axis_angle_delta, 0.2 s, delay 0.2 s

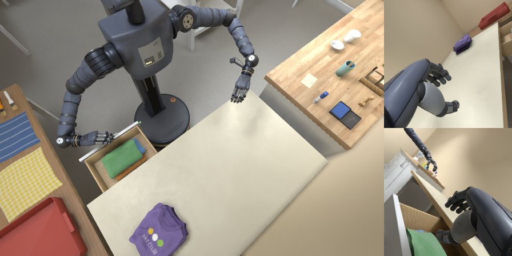R 213 -423 852, 44 57 -69, 30 63 72, 52, tips 15 14 124, 21 81 126, 4 81 125, -13 81 122, -28 83 109. L 489 265 941, 24 -47 -85, -39 75 -53, 47, tips 15 -16 124, 21 -78 126, 4 -77 126, -13 -78 122, -28 -80 109. Base. Camera 760 -291 1839, -29 26 -92, 64 77 2

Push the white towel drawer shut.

right position: -7.1 -2.8 0.7; rotation: -0.16 0.32 -0.93 13.8; gripper: 5.2; thumb: 0.0 0.0 0.0; index: 0.0 0.0 0.0; middle: 0.0 0.0 0.0; little: 0.0 0.0 0.0
left thumb: 0.0 0.0 0.0; index: 0.0 0.0 0.0; middle: 0.0 0.0 0.0; ring: 0.0 0.0 0.0; little: 0.0 0.1 0.0
base: 0.0 0.0 0.0
